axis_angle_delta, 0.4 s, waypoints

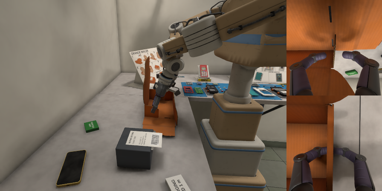R 397 -131 15, 43 -2 -90, -6 -100 -1, 4, tips 0 -17 131, 0 4 130. L 433 102 56, 34 -5 -94, 5 100 -3, 36, tips 0 27 130, 0 -26 131. Base. Camera 414 800 412, 9 -92 -38, -100 -9 -1

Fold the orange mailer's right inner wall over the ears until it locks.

right position: 0.0 0.0 0.0; rotation: 0.96 -0.27 -0.01 0.2; gripper: 0.0; thumb: 0.0 1.5 -1.0; index: 0.0 -2.3 -1.9
left position: -0.1 0.0 -1.8; rotation: -0.71 -0.64 -0.29 0.2; gripper: 3.6; thumb: 0.0 0.0 0.0; index: 0.0 0.0 0.0
base: 0.0 0.0 0.0
